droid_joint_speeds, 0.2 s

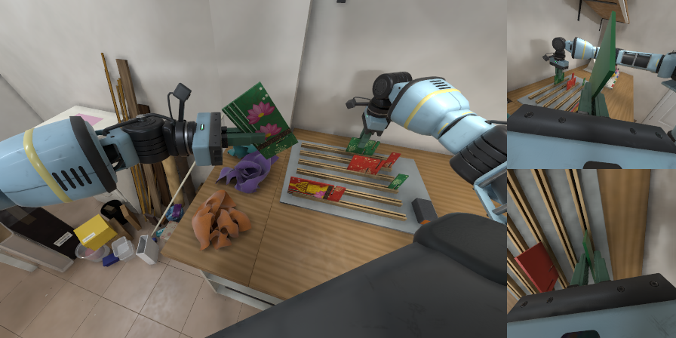R joints 96 57 -62 52 74 -91 -62, 562 -586 70, 0 -1 -100, 81 -59 0, 12. L joints 117 19 -98 89 7 34 -100, 473 -142 279, -23 -97 -5, -97 23 0, 3. Torso joints 406. Base. Camera 189 -27 511, 64 -23 -73, -34 -94 0

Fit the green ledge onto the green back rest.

[0.00, 0.00, 0.00, 0.00, 0.00, 0.00, 0.00, 1.00, 0.00, 0.00, 0.00, 0.00, 0.00, 0.00, 0.00, 1.00, 0.000, 0.000, 0.000, 0.00]
